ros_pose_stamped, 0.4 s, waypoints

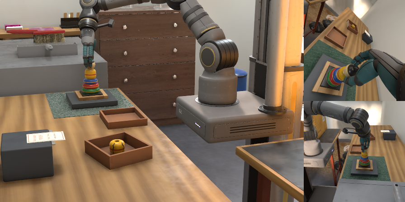R 466 -161 141, 1 -1 -100, 34 94 0, 42, tips 13 12 105, 20 67 105, 5 67 105. Base. Camera 727 1408 449, -28 -92 -27, -96 29 0
pose: {position: {x: 0.4663, y: -0.1606, z: 0.1414}, orientation: {x: 0.174, y: 0.985, z: -0.003, w: 0.004}}
gripper: {position: 0.0420}
thumb: {thumb_x: 0.0126, thumb_y: 0.0123, thumb_z: 0.1046}
index: {index_x: 0.0197, index_y: 0.0670, index_z: 0.1053}
middle: {middle_x: 0.0055, middle_y: 0.0668, middle_z: 0.1053}
base: {forward: 0.0000, left: 0.0000, turn_left: 0.000}

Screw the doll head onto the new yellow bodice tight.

pose: {position: {x: 0.4661, y: -0.1618, z: 0.1393}, orientation: {x: -0.063, y: 0.998, z: -0.001, w: -0.001}}
gripper: {position: 0.0321}
thumb: {thumb_x: 0.0126, thumb_y: 0.0173, thumb_z: 0.1046}
index: {index_x: 0.0197, index_y: 0.0620, index_z: 0.1053}
middle: {middle_x: 0.0055, middle_y: 0.0618, middle_z: 0.1053}
base: {forward: 0.0000, left: -0.0001, turn_left: 0.000}
